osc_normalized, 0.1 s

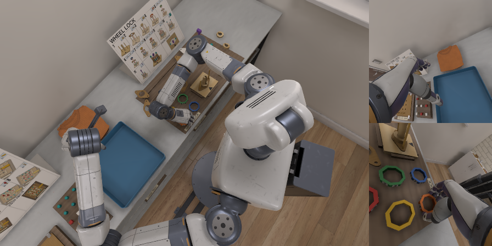R 350 -162 862, 1 1 -100, -88 -47 -1, 54, tips 15 12 124, 21 82 125, 4 82 126, -12 76 122, -28 78 109. L 586 145 1183, 0 0 -100, -100 0 0, 96, tips 15 12 123, 21 -106 124, 4 -106 125, -13 -107 122, -28 -104 102. Base. Camera 176 182 1880, 15 -30 -94, -94 -35 -3

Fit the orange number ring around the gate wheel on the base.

[0.000, 0.000, 0.000, 0.000, 0.000, 0.000, 0.18, 0.000, 0.000, 0.000, 0.000, 0.000, 0.000, 0.000, 0.000, 0.000, 0.000, 0.000, 0.000, 0.000, 0.000, 0.000, 0.000, 0.000, 0.000, 0.000, 0.000, 0.000, -1.00, 0.000, 0.000, 0.000, 0.000, 0.000, 0.000, 0.000, 0.000, 0.000, 0.000, 0.000, 0.000, 0.000, 0.000, 0.000, 0.000, 0.000, 0.000]
